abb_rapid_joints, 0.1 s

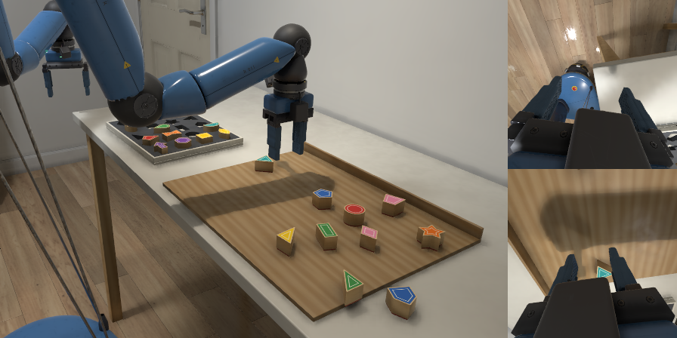R joints 14 12 98 0 -110 86, 492 -315 75, 0 1 -100, -99 17 0, 52. L joints 40 2 109 0 -111 20, 355 447 68, 0 0 -100, 87 -50 0, 94. Torso joints 710. Base. Camera -227 -974 462, 63 66 -41, 73 -68 2
T_ROB_R: MoveAbsJ [13.7,12.0,97.6,0.3,-109.7,86.1], vmax, fine, tool0;
T_ROB_R: g_MoveTo 52.2;
T_ROB_L: MoveAbsJ [40.1,2.0,109.0,0.1,-110.9,20.2], vmax, fine, tool0;
T_ROB_L: g_MoveTo 94.0;
Set_torso [709.8];
Set_base [0.0,0.0,0.0];

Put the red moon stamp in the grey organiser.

T_ROB_R: MoveAbsJ [22.5,13.5,95.5,0.3,-109.1,77.8], vmax, fine, tool0;
T_ROB_L: MoveAbsJ [40.1,2.0,108.9,0.1,-110.9,20.2], vmax, fine, tool0;
Set_base [0.1,0.1,0.0];
